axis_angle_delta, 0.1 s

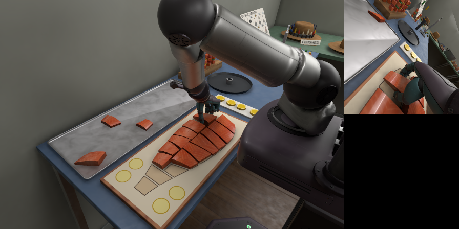R 377 -94 33, -12 -1 -99, 9 -100 0, 43, tips 15 18 124, 24 75 125, 7 77 125, -10 41 61, -21 40 55. Base. Camera 21 580 571, 51 -64 -57, -77 -63 2

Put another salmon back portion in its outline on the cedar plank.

position: 0.0 0.0 0.0; gripper: 2.8; thumb: 0.0 0.5 -0.1; index: -0.1 -0.2 -0.1; middle: 0.0 -0.3 -0.1; ring: 0.0 0.0 0.0; little: 0.0 0.0 0.1
base: 0.0 0.0 0.0
